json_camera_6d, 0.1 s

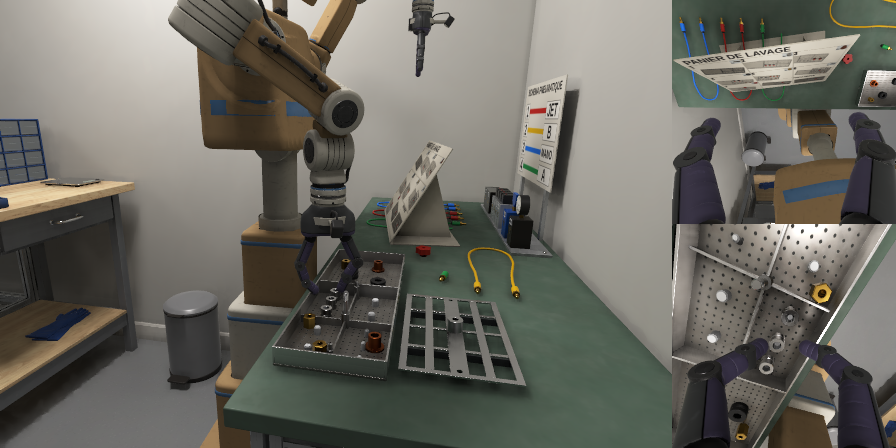R -14 108 716, -1 97 25, -99 3 -15, 30, tips 0 -24 146, 0 23 146. L 239 -445 1171, -1 97 25, -16 25 -96, 126, tips 0 75 146, 0 -74 147. Base. Camera 1218, 1 -97 -25
{"right": {"position": [-0.014, 0.108, 0.716], "rotation": [0.158, 0.250, -0.955, -0.987, 0.031, -0.155], "gripper": 0.030, "thumb": [0.000, -0.024, 0.146], "index": [0.000, 0.023, 0.146]}, "left": {"position": [0.239, -0.445, 1.171], "rotation": [0.987, 0.052, -0.152, -0.160, 0.248, -0.955], "gripper": 0.126, "thumb": [0.000, 0.075, 0.146], "index": [0.000, -0.074, 0.147]}, "base": [0.000, 0.000, 0.000]}

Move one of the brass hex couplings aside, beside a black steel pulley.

{"right": {"position": [-0.017, 0.109, 0.711], "rotation": [-0.007, 0.253, -0.968, -1.000, -0.011, 0.005], "gripper": 0.031, "thumb": [0.000, -0.024, 0.145], "index": [0.000, 0.023, 0.146]}, "left": {"position": [0.239, -0.445, 1.171], "rotation": [0.987, 0.051, -0.152, -0.160, 0.247, -0.956], "gripper": 0.126, "thumb": [0.000, 0.075, 0.146], "index": [0.000, -0.074, 0.147]}, "base": [0.000, 0.000, 0.000]}
